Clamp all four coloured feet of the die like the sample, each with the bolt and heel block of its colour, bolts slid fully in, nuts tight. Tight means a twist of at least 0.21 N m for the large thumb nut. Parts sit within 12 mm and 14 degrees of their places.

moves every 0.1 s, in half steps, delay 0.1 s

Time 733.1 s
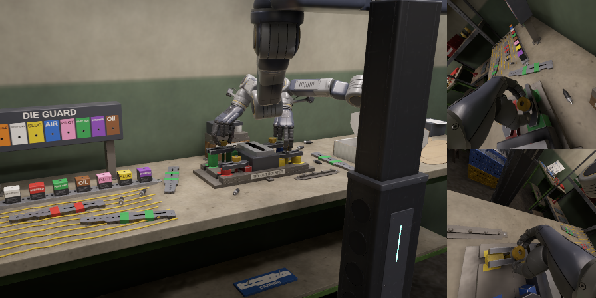C515 R563603631500600500491500400038t515520625i524573626m507573625r490540566l479539560e625548617 L502598627500600500582500558038t515480624i524427625m506426625r490460566l479461560e536552565

hold
hold
L496500498
R500500496 L495500497
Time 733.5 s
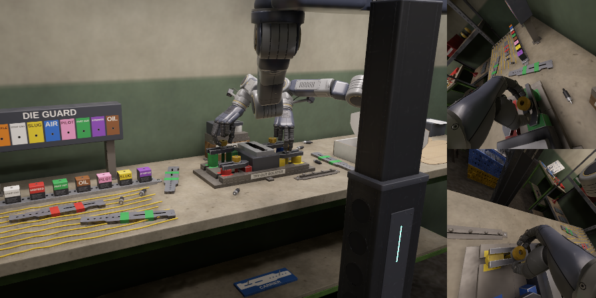C515 R563603631500600500491500400038t515520625i524573626m507573625r490540566l479539560e625548617 L502598627500600500582500558038t515480624i524427625m506426625r490460566l479461560e536551565

R500500496
hold
hold
R499498497t500505500i499493500m500495500 L500498496t500495500i500504500m500505500
R499498497500498500500 L501498494
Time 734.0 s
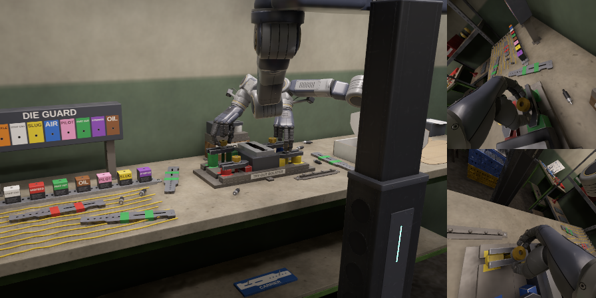C515 R563603631500600500491500400038t515520625i524573626m507573625r490540566l479539560e625549617 L501598627500600500582500558038t515480624i524427625m506426625r490460566l479461560e536551565

Rt500505500i500493500m500495500 L501498494500498500500t500495500i500504500m500505500
R500498496500498500500t500505500i500493499m500495500 Lt500496500i500504500m500505500
Rt500504500i500498499m500495500 Lt500496500i500504500m500505500
R501498498500508500500t500501499i500497499m500499499 L501500498500508500500t500501500i500504500m500505500
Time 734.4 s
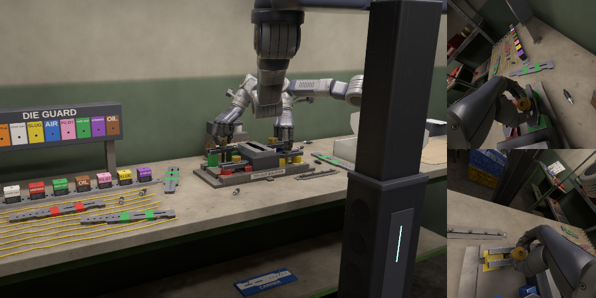C515 R563603631500600500492500400026t515525625i524566626m507567626r490540566l479539560e625548617 L502598627500600500581500558027t515475624i524432625m506433625r490460566l479461560e536552565

R501500498500546500500t500509497i499494498m499497498r500500499l500501499 L499500497500546500500t500495499i499501500m500502499l500500499
R501500498500586500500t501517495i498490498m499493497r500500497l500500497 L499500497501588498500t501486496i499504499m500504498r500499498l500500498
R502498496500606500500t502522494i498488497m499490497e570556440 L502500496501608498500t502478494i498507498m500507497r500500497l501500497
R500498496500608500500t503521494m500490496r500500497l501500497 L502498496500610500500t501479494i499510497m500508497r500500497l501499497
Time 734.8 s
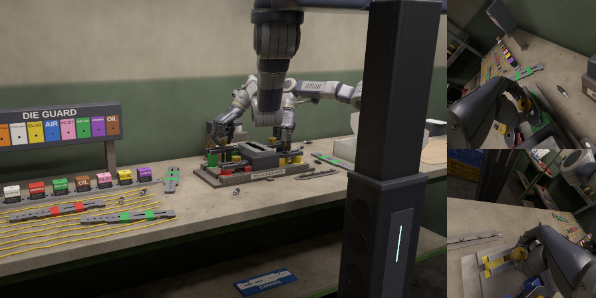C515 R563603631500600500460500408024t515527624i524565625m506567625r490540565l479539558e631554612 L501598627500600500596500528024t515473624i524433625m506435625r490460565l478461559e535560557

R500498496501608498500r500500497 L502498496500610500500i499512497m500510496r500500497
R499498497501606498500m500489496r500500497l501501498 L499498497502608501500r500500497l501499498
R499498497500604500500r500500497l500500498 L499498497502606501500r500500497l500500498
R499498497500602500500 L499498497500606500500r500500497l500500498
